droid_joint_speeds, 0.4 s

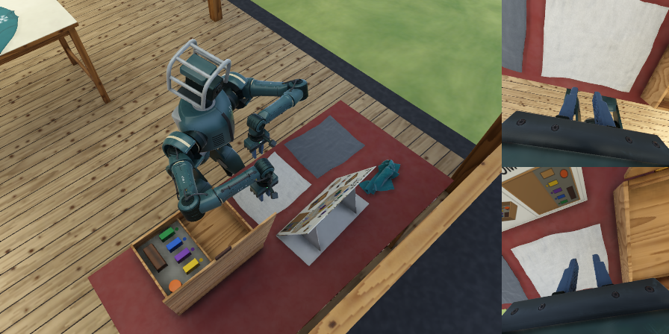R joints 107 45 -91 106 105 -97 -98, 432 -183 165, 0 1 -100, -35 -94 -1, 28. L joints 103 14 -79 116 -73 97 84, 298 -5 168, 1 0 -100, -34 -94 -1, 29. Torso joints 288. Base. Camera 803 -847 1485, -31 48 -82, 86 50 -3

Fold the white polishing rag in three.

[-0.04, 0.04, -0.01, 0.03, -0.04, 0.03, -0.01, 0.75, -0.02, -0.10, -0.04, -0.03, -0.05, -0.04, 0.05, 0.74, 0.000, 0.000, 0.000, 0.000]
